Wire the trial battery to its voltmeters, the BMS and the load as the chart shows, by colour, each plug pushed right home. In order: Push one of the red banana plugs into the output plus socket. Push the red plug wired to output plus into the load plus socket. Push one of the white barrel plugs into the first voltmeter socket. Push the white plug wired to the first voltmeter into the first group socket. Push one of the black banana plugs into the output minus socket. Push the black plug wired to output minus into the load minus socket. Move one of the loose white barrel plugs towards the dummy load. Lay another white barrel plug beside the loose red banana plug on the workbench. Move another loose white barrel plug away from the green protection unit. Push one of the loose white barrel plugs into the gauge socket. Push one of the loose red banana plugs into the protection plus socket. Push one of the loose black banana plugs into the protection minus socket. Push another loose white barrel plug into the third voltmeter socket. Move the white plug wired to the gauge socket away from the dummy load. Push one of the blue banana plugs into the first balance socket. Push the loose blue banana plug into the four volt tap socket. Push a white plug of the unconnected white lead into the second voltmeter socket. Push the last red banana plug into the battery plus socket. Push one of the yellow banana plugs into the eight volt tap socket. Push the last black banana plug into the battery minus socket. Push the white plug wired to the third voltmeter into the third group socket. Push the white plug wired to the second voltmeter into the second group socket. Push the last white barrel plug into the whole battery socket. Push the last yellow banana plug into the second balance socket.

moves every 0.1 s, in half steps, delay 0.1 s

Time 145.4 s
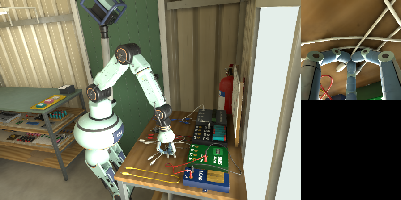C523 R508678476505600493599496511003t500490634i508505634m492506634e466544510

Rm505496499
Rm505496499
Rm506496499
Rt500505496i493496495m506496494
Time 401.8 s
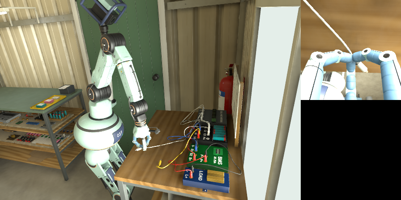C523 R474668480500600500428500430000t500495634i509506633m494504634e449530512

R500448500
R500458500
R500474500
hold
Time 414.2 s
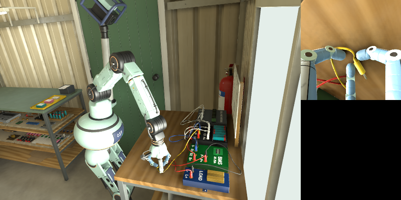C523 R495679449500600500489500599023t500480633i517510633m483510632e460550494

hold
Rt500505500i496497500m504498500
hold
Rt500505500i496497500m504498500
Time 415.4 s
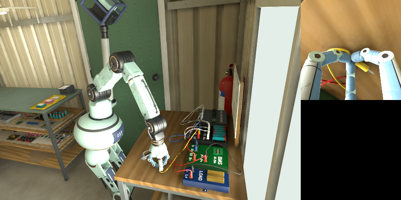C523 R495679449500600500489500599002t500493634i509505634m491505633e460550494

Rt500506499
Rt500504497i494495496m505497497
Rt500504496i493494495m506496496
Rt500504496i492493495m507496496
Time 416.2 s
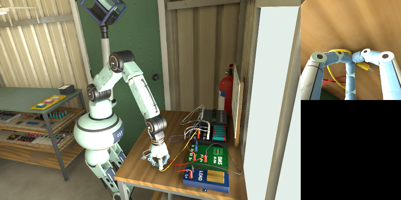C523 R495677449500600500489500599000t500495634i508506634m492504632e459549495

R500454500
R500444500
R500440500
R500440500
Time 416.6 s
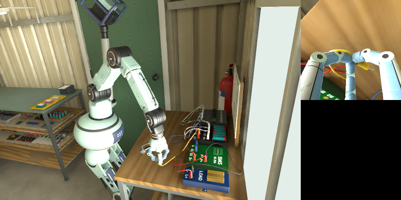C523 R495666449500600499489501599000t500495634i508506634m492504632e455542499

R500450500
R500464500
R500484500
hold
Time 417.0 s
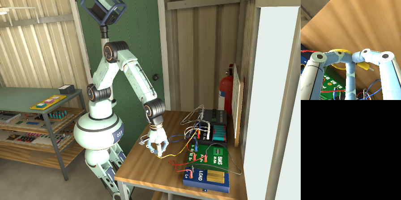C523 R495657449500600500489500599000t500495634i508506634m492504632e453538502

hold
hold
R507484502492500507500
R516468504482500516500
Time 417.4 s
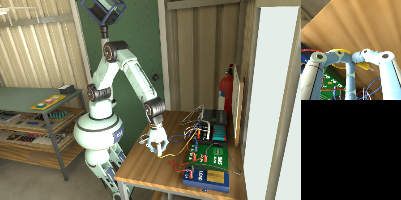C523 R495656449499600499489501599000t500495634i508506634m492504632e453538502

R533460507466500525500
R553460509450500529500
R566466512442500523500
R570476511438498516500
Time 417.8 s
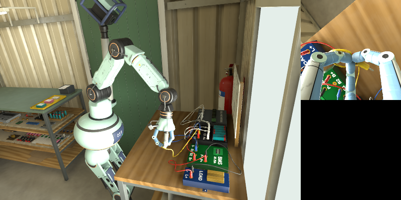C523 R504647450482594471487527595000t500495634i508506634m492504632e458537511

R572484510435494507500
R576492511435490498500
R578500510438486487500
R578508508442482480500
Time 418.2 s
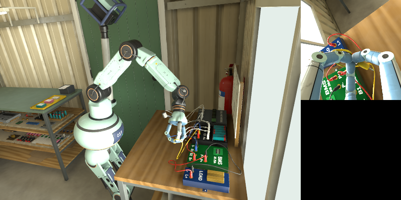C523 R522643451485566426482571568000t500495634i508506634m492504632e472543523

R575520507449478475500
R574530503459476473500
R561538501475482478500
R544542500487488485500
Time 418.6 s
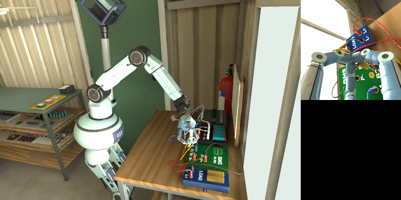C523 R538648452506542410489590542000t500495634i508506634m492504632e482554525

R526534496
R512522497498498499500
R504512499
hold
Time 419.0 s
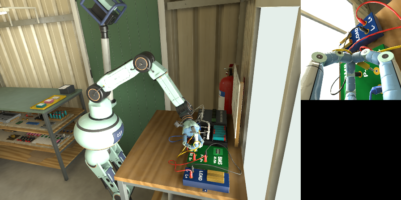C523 R542653452510540409491592539000t500495634i508506634m492504632e485559525

hold
hold
hold
hold
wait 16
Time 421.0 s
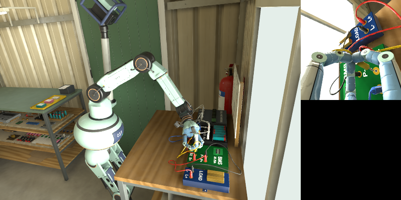C523 R542654452510540409491592539000t500495634i508506634m492504632e485559525

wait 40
R502510499
R501518498
R503518497
R505512496
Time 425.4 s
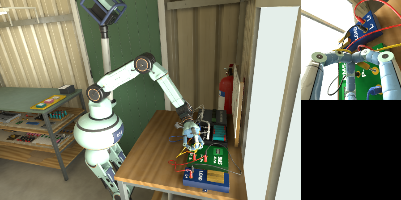C523 R542656451510540409491592539000t500495634i508506634m492504632e486562524

R506510498
R506510498
R505510496
R503508497
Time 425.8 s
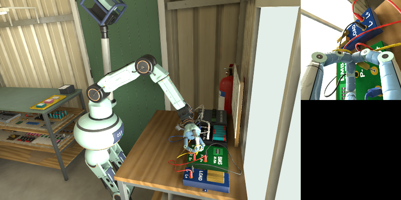C523 R543658451510540409491592539000t500495634i508506634m492504632e487564524

R501502504
R497498511502500499500
R494498514513500500500
R492498515526500503500
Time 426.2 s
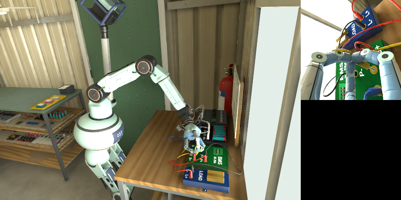C523 R543659452510540409491592539000t500495634i508505634m492504632e487564524

R494500514532500503500
R496504514535500504500
R497506511537500506500
R498508509537500506500
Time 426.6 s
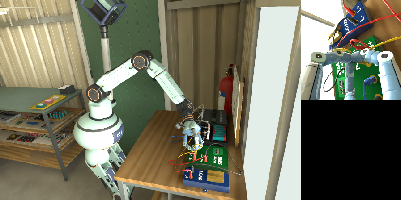C523 R542658455509558419489581558000t500494634i508504634m491502632e483556524

R497508505537500504500
R500506500538500503500
R499504498538500503500
R501506498537500504500
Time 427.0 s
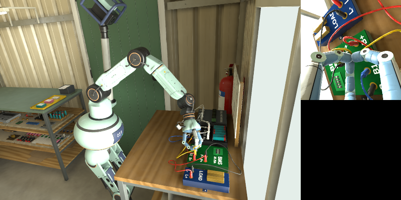C523 R542660456506580441487559579000t500494633i508505634m492503632e477551519

R501506496537500504500
R501506496537500504500i492496494m506499497
R499506498537500504500t500507496i492495494m506499496
R499506498537500504500i491495493m507498495
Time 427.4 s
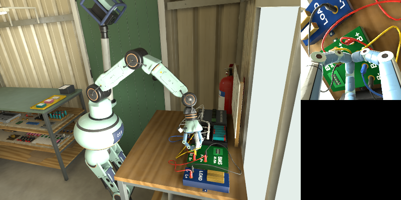C523 R541660456504592461485540591000t500494633i508505634m492503632e476552514

R501506498534500502500t500508495i490494492
R502506499528498502500i489494492m508497495
R500510500517498501500t500508494i489493491m509497494
R499514502t500509494i488493491
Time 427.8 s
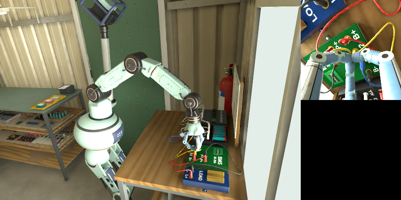C523 R541660456502599483484517597000t500495633i508505634m492503632e476556508

R499518502i488492490m510495493
R498522501t500510494i487492490
R500524500t500510493i486491489m511494492
R500524500m511494491
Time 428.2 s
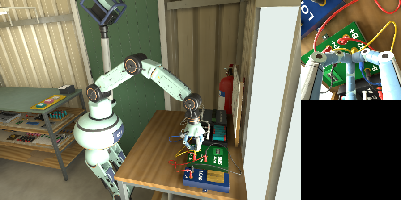C523 R541662457503599486484514598000t500495633i508506633m493504631e476558507

R500524500t500511492i485490488m512493491
R500528500
hold
R500528500
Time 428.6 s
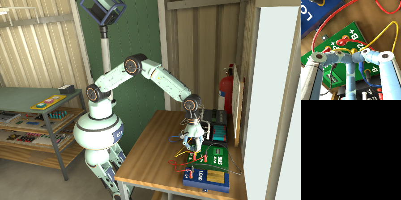C523 R541662457503599486484514598000t500495632i508505633m493503630e476558507

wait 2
R500520500t500508494i487492490m509495494
R500512500t500495499i499499496m498502499
R500506500t500484500i513507499m486509502
R500498500t500478502i518510500m481512503
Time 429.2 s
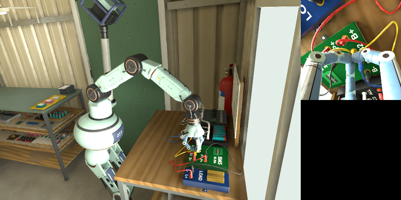C523 R541662457502599486484514598006t500490631i510506631m490505629e476558507

R500492500t500475504i518510502m480512504
R499488498t500481502i509505501m490506501
R498478499t500486501m497502500
R497462497498502499500t500491500
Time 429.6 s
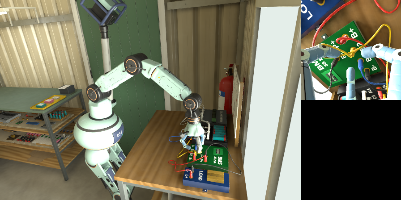C523 R541660457502599486484514598047t500467633i526515633m473516633e475556508

R490436495496502495500t500494499
R478412496496502493500t500501499
R463404494496504493500t500507499
R448406492499506496500t500507500
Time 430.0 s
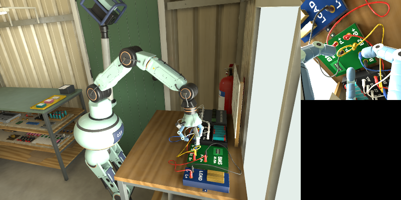C523 R538645456506598483486518597049t500463633i526515633m473516633e470548510

R432418489504510499500t500505500
R419432486508512500500
R406452484511512503500
R399468482514514506500
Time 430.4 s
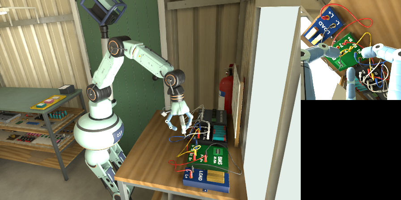C523 R520627453507599487495514599045t500469633i526515633m473516633e454532514

R405490482517516508500
R420508484517514508500
R449518490514508506500
R476518495510504505500
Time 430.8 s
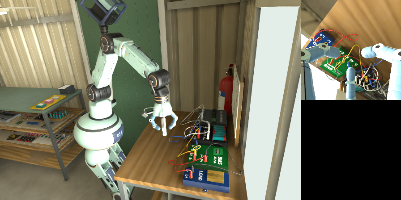C523 R502627450502600498504502600045t500470633i526515633m473516633e448530511

R491512498
hold
hold
hold
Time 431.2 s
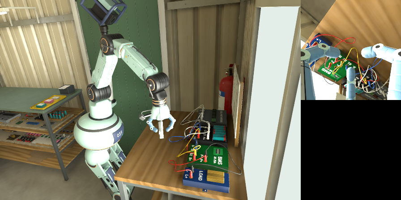C523 R501628450500600500505500600045t500470633i526515633m473516633e448530510

hold
hold
hold
hold
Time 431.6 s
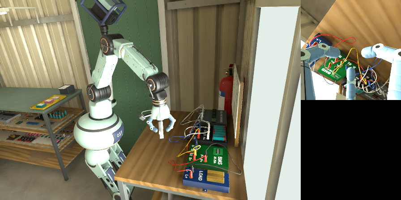C523 R501629450500600500505500600045t500470633i526515633m473516633e448530510

hold
hold
hold
hold
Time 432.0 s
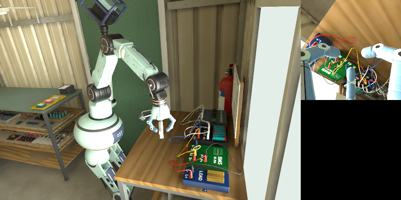C523 R501629450500600500505500600045t500470633i526515633m473516633e448530510

done
